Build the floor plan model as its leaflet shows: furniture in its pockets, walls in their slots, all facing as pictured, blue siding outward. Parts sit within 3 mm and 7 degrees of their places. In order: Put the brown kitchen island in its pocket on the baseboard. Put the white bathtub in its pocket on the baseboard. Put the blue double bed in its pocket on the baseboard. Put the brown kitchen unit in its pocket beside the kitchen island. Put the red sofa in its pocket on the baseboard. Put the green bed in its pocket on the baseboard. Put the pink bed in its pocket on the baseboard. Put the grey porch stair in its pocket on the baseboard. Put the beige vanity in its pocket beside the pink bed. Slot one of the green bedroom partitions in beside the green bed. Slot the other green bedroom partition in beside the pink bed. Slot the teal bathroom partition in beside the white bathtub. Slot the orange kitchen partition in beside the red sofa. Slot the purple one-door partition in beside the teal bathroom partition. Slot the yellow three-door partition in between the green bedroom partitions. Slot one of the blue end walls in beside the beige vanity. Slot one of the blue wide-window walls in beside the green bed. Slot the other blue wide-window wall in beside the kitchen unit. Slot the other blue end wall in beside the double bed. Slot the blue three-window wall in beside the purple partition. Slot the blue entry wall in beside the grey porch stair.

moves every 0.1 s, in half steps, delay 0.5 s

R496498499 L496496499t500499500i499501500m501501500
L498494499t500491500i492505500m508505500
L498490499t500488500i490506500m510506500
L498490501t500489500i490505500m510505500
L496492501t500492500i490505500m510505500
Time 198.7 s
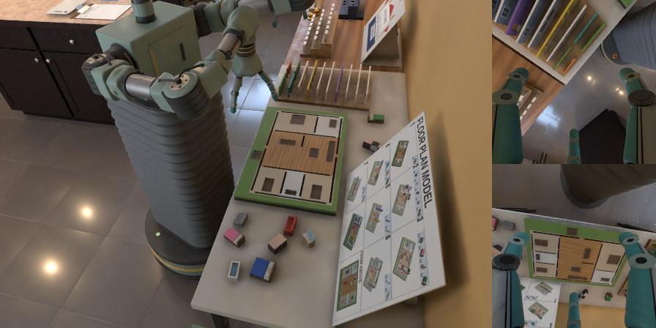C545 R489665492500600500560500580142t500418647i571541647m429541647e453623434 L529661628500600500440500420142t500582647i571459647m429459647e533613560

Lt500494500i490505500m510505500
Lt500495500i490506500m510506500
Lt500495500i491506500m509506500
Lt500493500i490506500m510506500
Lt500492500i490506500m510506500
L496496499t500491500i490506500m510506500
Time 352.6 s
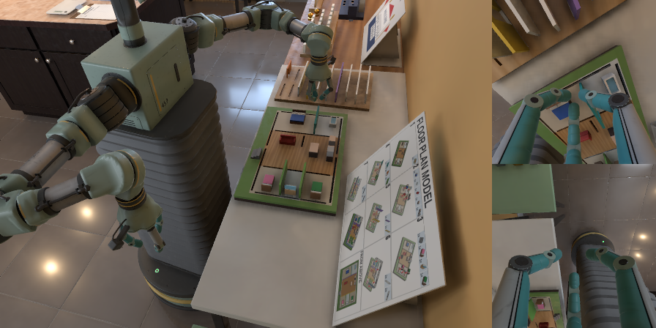C545 R429681372500600500432500573044t500470647i526515647m474515647e361636359 L553706549502600499596498473015t500517644i512493644m487492644e507646601

L462498657i504498502
L448496653
L438496650
L430498644500500498500
L423502634500502498500
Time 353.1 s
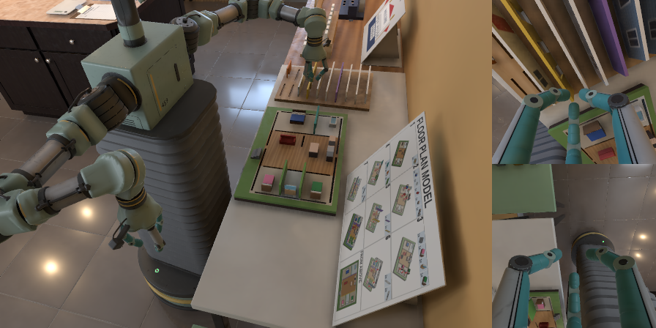C545 R429681372500600500432500573044t500470647i526515647m474515647e361636359 L554706581502600499596498472016t500517645i513492645m487492645e492642617

L429508614
L442518586
L463522553
hold
L494506508
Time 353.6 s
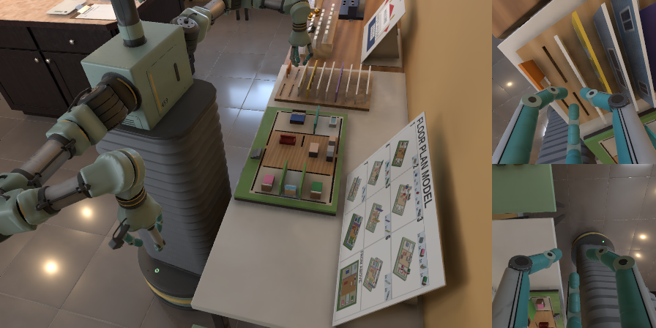C545 R429681372500600500432500573044t500470647i526515647m474515647e361636359 L542706617503600499596496472023t500520647i517490647m484491647e473635628

hold
hold
hold
L498508500
L498518500t500495500i496502500m503502500
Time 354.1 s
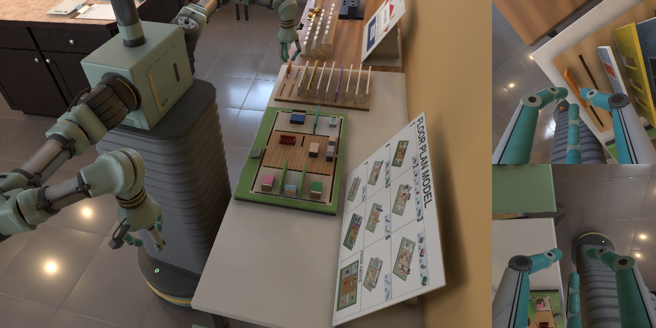C545 R429681372500600500432500573044t500470647i526515647m474515647e361636359 L532710631504600499596496471023t500520647i517490647m484491647e463631632

L498530500500500502500i495503500m504502500
L498532500t500495500m504503500
L498528498t500495500i495503500m504503500
L498522498t500497499i496503498m504502498
L498512500t500489495i486508492m514508492
L498504500t500482489i478513484m521513484
Lt500482489m519512485
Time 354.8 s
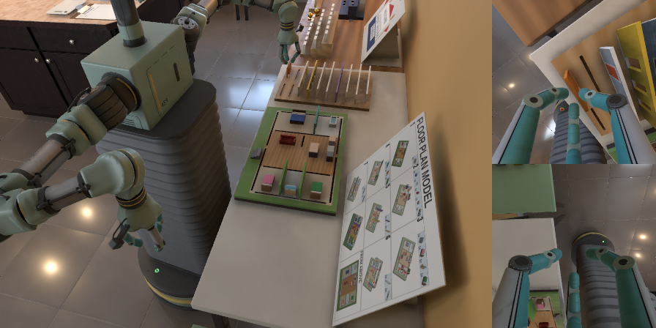C545 R429681372500600500432500573044t500470647i526515647m474515647e361636359 L532713632504600499596496471017t500516647i515491647m486492647e464632632

Lt500480488i481513485m519513485
Lt500477485i476516479m524516480
Lt500476485i476516478m524516479
Lt500476484i475517477m525516478
hold
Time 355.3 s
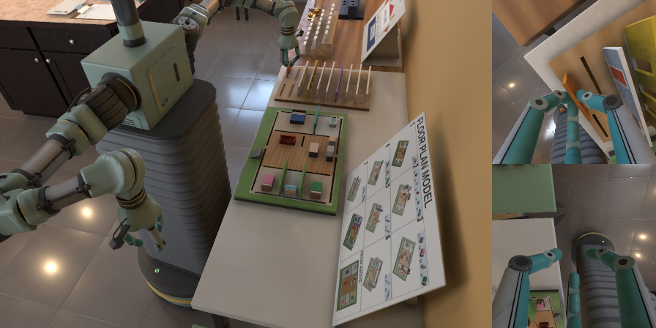C545 R429681372500600500432500573044t500470647i526515647m474515647e361636359 L533718631503600499596497471002t500512646i506495644m494495644e465633631

hold
L498484500
L498468500
L498444500
L498428494
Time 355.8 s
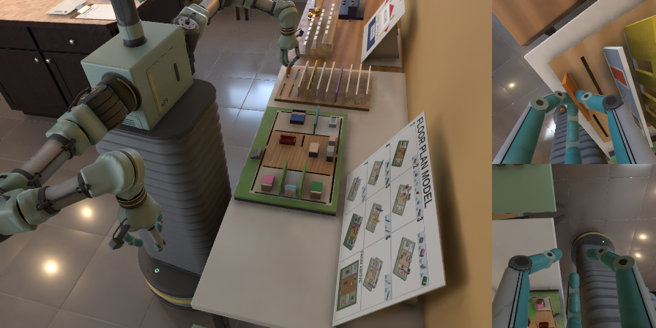C545 R429681372500600500432500573044t500470647i526515647m474515647e361636359 L533718631503600499596497471001t500511645i505495644m495495643e465633631

L497422466
L498426434
L499444394502500500500
L501464368502498500500
L500482352502498500500
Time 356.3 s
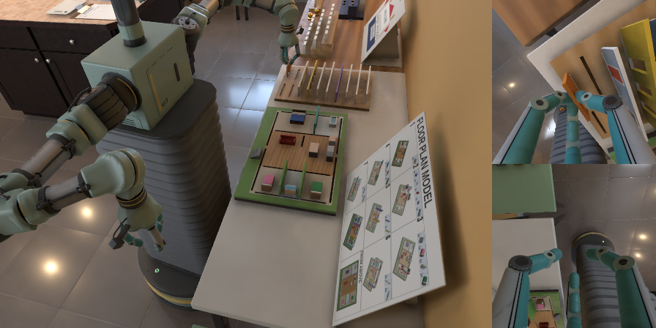C545 R429681372500600500432500573044t500470647i526515647m474515647e361636359 L533714632503600499596497471001t500511645i505495644m495495643e464632632

L502490350502498500500
L500494350
L500496350
L500498350502500500500
L500498348502498498500e593538450
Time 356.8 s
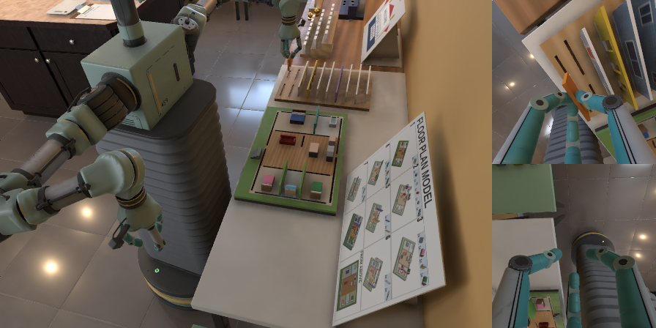C545 R429681372500600500432500573044t500470647i526515647m474515647e361636359 L533701616503600500596497471001t500511645i505495644m495495643e463630632

L500498348e598536439
L500498348e600530429
L500500350502500500500
L500498350
L502496350502498500500
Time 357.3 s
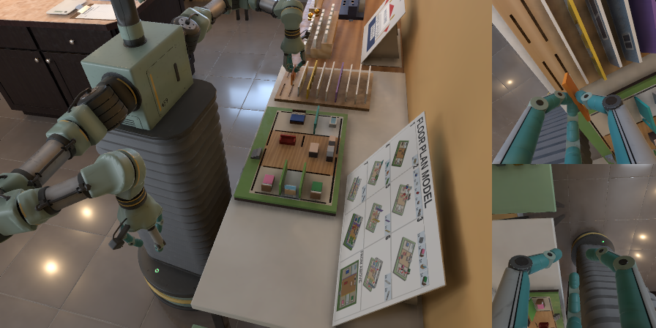C545 R429681372500600500432500573044t500470647i526515647m474515647e361636359 L533700584503600501596497472001t500511645i505495644m495495643e476636627

L500498350
L500502350502498498500
L500508352
L500518360
L501530376500500500500
